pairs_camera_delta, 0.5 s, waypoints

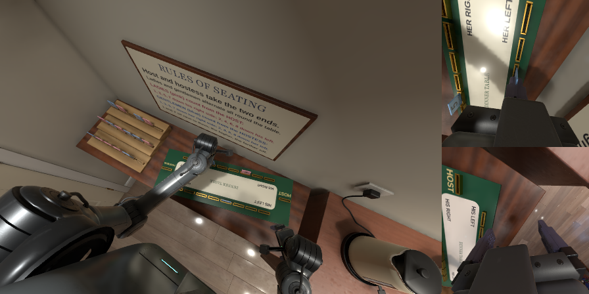R 221 359 650, 0 37 93, 23 90 -36, 94. L -52 67 820, 0 37 93, 26 -90 36, 2. Base. Camera 1672, 0 -37 -93

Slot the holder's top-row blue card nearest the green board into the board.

R: position x=+0 y=+0 z=+0 | L: position x=-1 y=+3 z=+6 rotation rx=+0.0 ry=+0.3 rz=+0.8 grip=-2 | base forward=+0 left=+0 turn_left=+0.0
